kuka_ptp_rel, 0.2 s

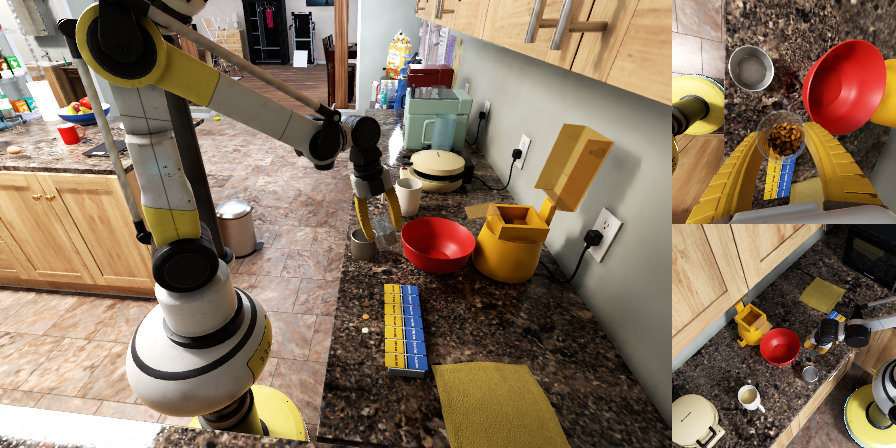R joints -33 2 123 -11 79 -75, 438 207 145, 27 -5 -96, 91 33 24, 55. Torso joints 121. Camera 400 -487 627, -10 83 -55, 99 11 -1

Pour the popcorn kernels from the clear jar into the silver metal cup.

PTP_REL {A1 -2.24, A2 1.26, A3 0.95, A4 -0.99, A5 0.38, A6 1.93}
GRIP(45.4)
